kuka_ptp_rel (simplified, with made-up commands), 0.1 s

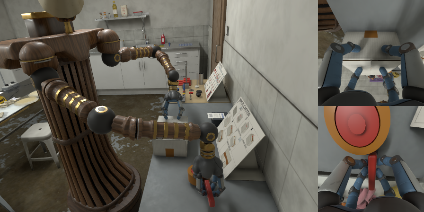R joints 16 78 -93 49 76 -80 52, 892 -151 812, 6 -10 -99, 96 -28 9, 26, tips 0 -19 177, 27 4 176, 3 27 176, -16 -4 176. L joints 84 86 -111 130 88 -47 -73, 518 274 882, 19 -49 -85, 45 81 -37, 91, tips 0 55 179, 55 0 179, 0 -55 179, -55 0 179. Torso joints 296. Base. Camera 1066 -782 1544, -47 77 -43, 87 49 -7

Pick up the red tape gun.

R: PTP_REL {A1 -0.08, A2 0.99, A3 -0.87, A4 2.45, A5 -1.77, A6 -1.28, A7 2.59}
R: GRIP(10.7)
R: SET_index({index_x 0.1, index_y -1.2, index_z -0.2})
R: SET_middle({middle_x -1.0, middle_y -0.2, middle_z 0.5})
L: GRIP(92.3)
L: SET_middle({middle_x 0.1, middle_y 0.2, middle_z -1.0})
